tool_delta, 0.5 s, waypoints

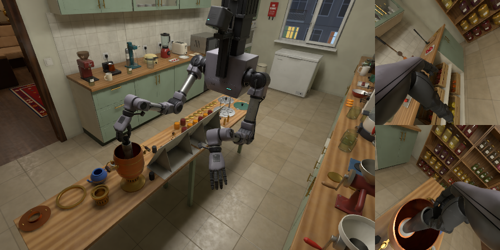R -337 735 939, -1 100 3, -52 2 -86, 28, tips 15 23 124, 22 67 125, 5 66 125, -12 43 55, -28 40 51. L 168 797 704, 17 97 -19, 12 17 98, 96, tips 15 12 123, 26 -105 124, 5 -106 125, -16 -106 122, -40 -102 103. Base. Camera 1117, 2 55 83, 100 -4 0

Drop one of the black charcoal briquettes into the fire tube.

R500500508500500500485t501514497i499494498m500491496r500500500l500500500 L500500500500500500500 B500500500
